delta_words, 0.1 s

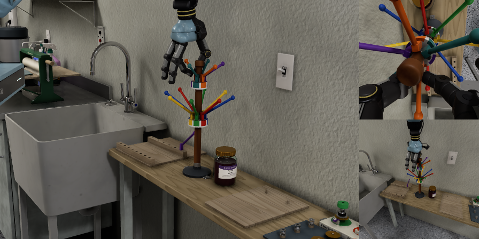R 49 247 1620, 14 98 15, -89 19 -41, 5, tips 0 -15 175, 30 95 176, 0 13 178, -30 94 176. Camera 612, 0 25 97, 100 -1 0

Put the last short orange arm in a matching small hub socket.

R down 2 near 1 tipnear 1 cw 1 close 1t500499500i500501500m500499500r500500500
